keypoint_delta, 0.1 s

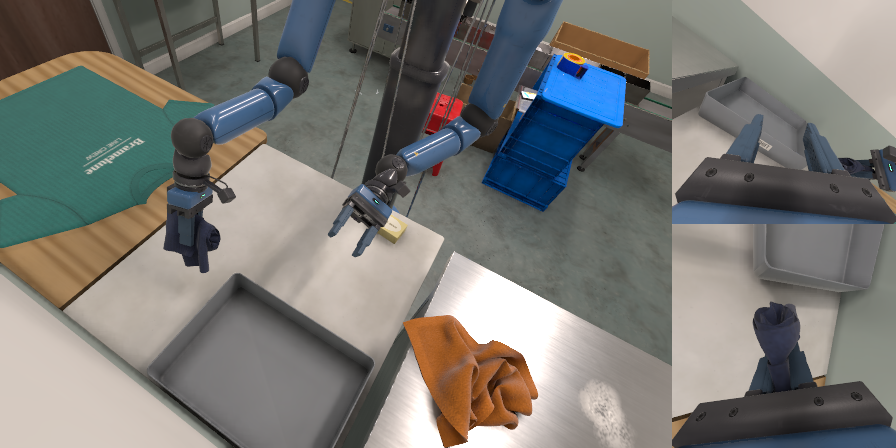R -250 664 431, -11 89 -44, -23 -45 -86, 18. L 90 593 399, -48 12 -87, -81 -44 39, 57. Base. Camera 800, 9 80 59, 99 -11 0

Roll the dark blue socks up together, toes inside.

R477537515485497500480504516 L505494486530493476512533509 B500500500
